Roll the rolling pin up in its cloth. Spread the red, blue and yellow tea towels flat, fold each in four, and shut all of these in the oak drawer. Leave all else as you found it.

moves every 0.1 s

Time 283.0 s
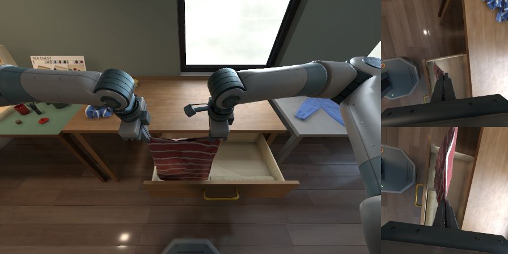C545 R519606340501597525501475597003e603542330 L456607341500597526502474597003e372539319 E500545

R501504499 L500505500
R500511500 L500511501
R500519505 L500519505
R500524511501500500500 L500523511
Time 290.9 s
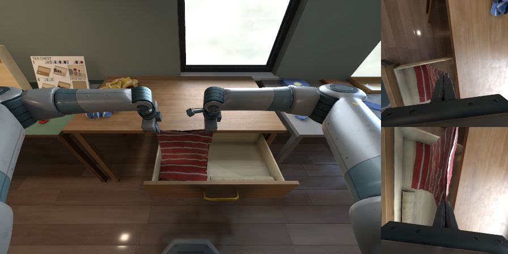C545 R520635377501594533501467594003e600560331 L457635378500594533501467594003e379557324 E500545

R500535531505500501500 L500535531505500500500
R500536529505500500500 L500536528505500500500
R501535525505500500500 L500535526
R500533521e489519501 L501532522504500500500
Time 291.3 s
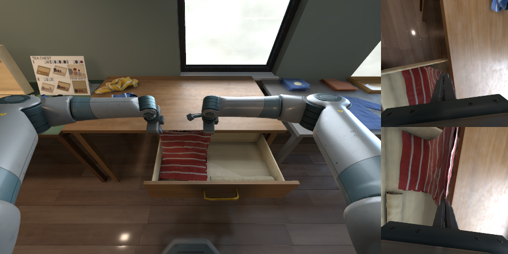C545 R520647387501593538501462593003e597568331 L457647388500593538501462593003e383564326 E500545

R500527516503500501500e490516501 L501527517
R500520512 L501520511503500500500
R501511507502500500500 L501512506
hold
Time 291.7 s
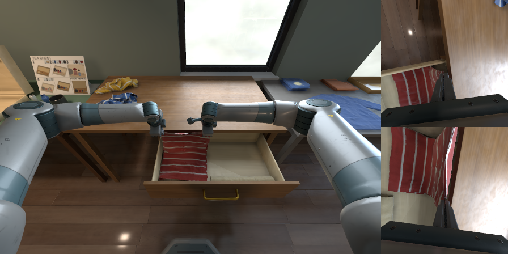C545 R520655392501592540501460592003e595572331 L457656393500592540501460592003e386569327 E500545

L500500500
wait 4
R500499499
hold
R500502498 L500501499
R500507497499500500500 L500506497499500500500
